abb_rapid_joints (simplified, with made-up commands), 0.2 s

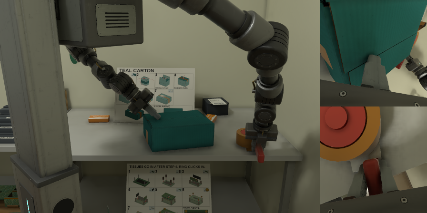R joints 58 29 -110 53 -21 0 -96, 609 -297 19, 34 23 -91, 56 -83 0, 22. L joints 42 36 -107 110 13 -42 -36, 401 63 119, 49 -53 -69, 47 -51 72, 0. Torso joints 930. Base. Camera -384 -771 517, 66 69 -30, 72 -69 -1
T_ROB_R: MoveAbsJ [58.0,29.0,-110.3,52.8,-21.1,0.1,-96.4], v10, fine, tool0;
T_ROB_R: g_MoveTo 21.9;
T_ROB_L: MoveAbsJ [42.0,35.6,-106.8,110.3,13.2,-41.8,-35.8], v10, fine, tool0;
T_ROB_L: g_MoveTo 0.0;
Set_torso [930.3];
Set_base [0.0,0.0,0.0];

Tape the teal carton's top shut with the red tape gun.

T_ROB_R: MoveAbsJ [58.3,28.9,-110.3,52.7,-21.7,0.3,-96.3], v10, fine, tool0;
T_ROB_R: g_MoveTo 0.3;
T_ROB_L: MoveAbsJ [42.0,35.3,-106.8,109.4,12.2,-41.5,-35.1], v20, fine, tool0;
T_ROB_L: g_MoveTo 0.4;
